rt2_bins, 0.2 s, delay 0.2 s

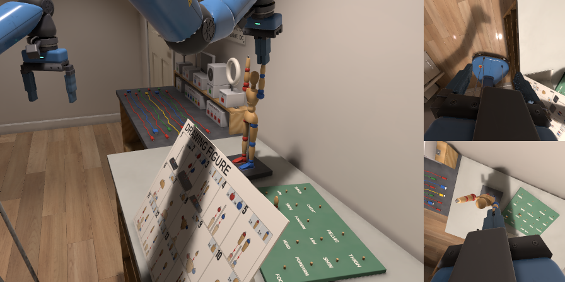R 617 -550 1160, 22 -15 -96, -57 -82 0, 4. L 511 14 1062, 0 0 -100, 0 -100 0, 94. Base. Camera -329 -408 1325, 91 0 -41, 1 -100 3

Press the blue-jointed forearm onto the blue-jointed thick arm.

0 128 128 128 128 128 128 255 128 128 128 128 128 128 0 128 128 128
